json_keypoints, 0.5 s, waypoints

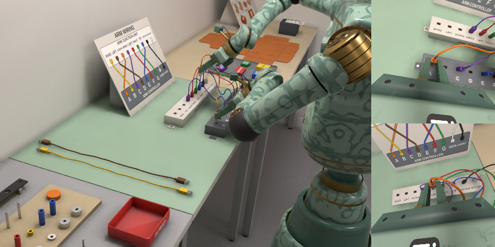R 567 -208 159, 72 0 -70, 1 -100 1, 15. L 434 -26 76, 70 0 -71, 0 -100 -1, 15. Base. Camera 79 1321 729, 30 -84 -45, -93 -37 7
{"right": {"points": [481.1, -207.8, 242.4, 567.1, -190.2, 158.7, 567.4, -225.1, 159.0]}, "left": {"points": [349.2, -26.4, 161.3, 433.5, -43.2, 75.9, 433.5, -8.4, 76.1]}, "base": [0.0, 0.0, 0.000]}

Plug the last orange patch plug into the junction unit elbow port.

{"right": {"points": [481.0, -207.7, 242.5, 567.1, -197.6, 158.8, 567.2, -217.6, 158.9]}, "left": {"points": [349.0, -26.8, 148.6, 433.3, -36.3, 63.2, 433.3, -16.3, 63.3]}, "base": [0.0, -0.2, 0.000]}
